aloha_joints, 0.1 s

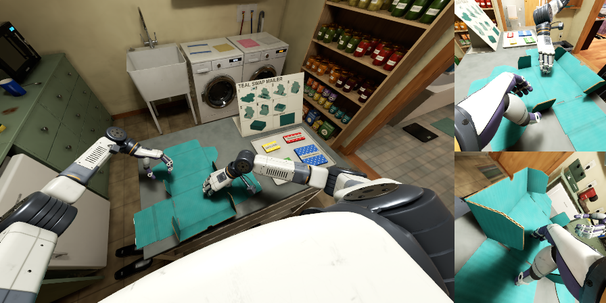R joints 20 44 -52 109 64 -53 -53, 397 -104 16, 18 2 -98, -3 100 1, 96, tips 15 -12 123, 21 100 126, 4 107 125, -12 106 121, -28 103 103. L joints 60 20 -69 45 111 -91 -58, 527 111 98, -57 -2 -82, -3 100 0, 52, tips 15 -13 125, 21 -80 125, 4 -80 126, -12 -81 121, -28 -83 110. Torso joints 820. Base. Head -23 53. Camera 116 -29 684, 56 -23 -80, -39 -92 0
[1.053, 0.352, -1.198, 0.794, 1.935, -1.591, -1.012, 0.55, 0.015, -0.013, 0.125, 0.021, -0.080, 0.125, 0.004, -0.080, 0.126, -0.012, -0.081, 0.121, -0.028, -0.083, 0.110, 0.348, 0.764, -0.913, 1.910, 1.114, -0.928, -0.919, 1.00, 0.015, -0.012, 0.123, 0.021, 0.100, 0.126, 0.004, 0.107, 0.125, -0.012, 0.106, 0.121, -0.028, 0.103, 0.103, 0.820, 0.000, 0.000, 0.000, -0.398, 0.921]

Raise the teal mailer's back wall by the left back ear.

[1.031, 0.353, -1.198, 0.799, 1.928, -1.576, -1.020, 0.35, 0.015, -0.024, 0.125, 0.021, -0.069, 0.126, 0.004, -0.068, 0.126, -0.012, -0.069, 0.121, -0.028, -0.073, 0.110, 0.354, 0.748, -0.930, 1.893, 1.064, -0.951, -0.895, 0.89, 0.015, -0.013, 0.123, 0.022, 0.091, 0.128, 0.004, 0.107, 0.125, -0.012, 0.107, 0.121, -0.028, 0.104, 0.102, 0.819, 0.000, 0.000, 0.000, -0.400, 0.920]
